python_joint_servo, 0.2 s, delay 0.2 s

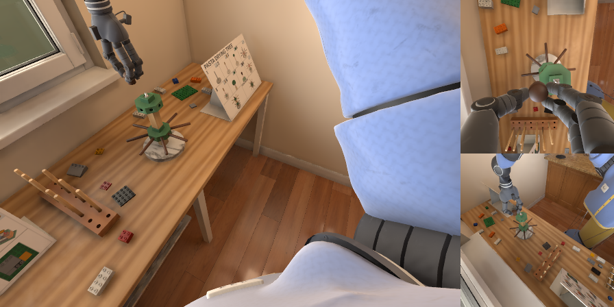R joints 127 7 -127 82 -63 40 -52, 861 24 343, 1 0 -100, -83 -57 -1, 24, tips 0 -25 176, 15 25 178, -15 19 177. Torso joints 587. Base. Camera 128 -34 689, 59 -26 -76, -40 -91 0
arm.servo_j([2.216, 0.117, -2.225, 1.423, -1.107, 0.698, -0.910])
arm.gripper.move(0.024)
arm.move_thumb(0.000, -0.025, 0.176)
arm.move_index(0.015, 0.025, 0.178)
arm.move_middle(-0.015, 0.019, 0.177)
torso.move(0.587)
base.move(0.000, 0.000, 0.000)

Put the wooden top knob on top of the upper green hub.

arm.servo_j([2.293, 0.194, -2.242, 1.544, -1.097, 0.716, -1.210])
arm.gripper.move(0.009)
arm.move_thumb(0.000, -0.005, 0.168)
arm.move_index(0.015, 0.007, 0.172)
arm.move_middle(-0.015, 0.006, 0.172)
torso.move(0.586)
